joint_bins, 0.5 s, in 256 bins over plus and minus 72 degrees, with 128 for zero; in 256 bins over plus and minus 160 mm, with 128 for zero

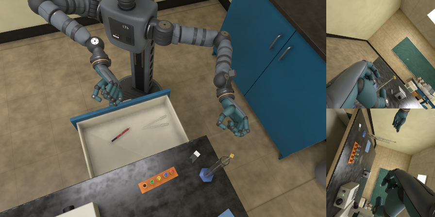R joints 125 13 -106 104 -140 39 -159, 504 140 432, 92 6 -39, -3 100 7, 17, tips 17 24 106, 17 70 107, 6 43 74, -10 40 66, -21 39 60. L joints 94 114 -87 105 25 -26 152, 425 583 442, 99 -10 -7, -10 -99 1, 18, tips 17 -24 107, 17 -70 108, 6 -43 74, -10 -40 66, -21 -39 60. Torso joints 570. Camera 784 429 1127, -45 -12 -88, -39 92 8

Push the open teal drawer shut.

128 128 128 128 128 128 128 46 128 128 128 128 128 128 128 128 128 128 128 128 128 128 128 128 138 129 139 129 128 128 48 128 128 128 128 128 128 128 128 128 128 128 128 128 128 128 128
